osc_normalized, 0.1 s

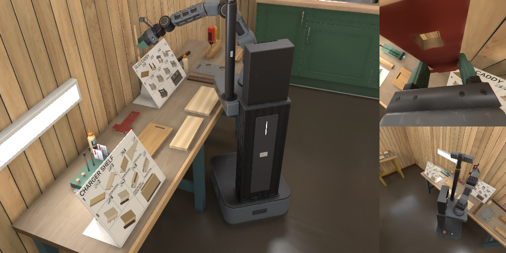R 206 606 415, 3 85 -53, 100 -4 0, 59. Base. Camera -1732 665 1305, 78 -13 -61, -19 -98 -5

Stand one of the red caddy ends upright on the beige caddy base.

[0.000, 0.000, 0.000, 0.000, 0.000, 0.000, -0.05, 0.098, 0.002, 0.087]
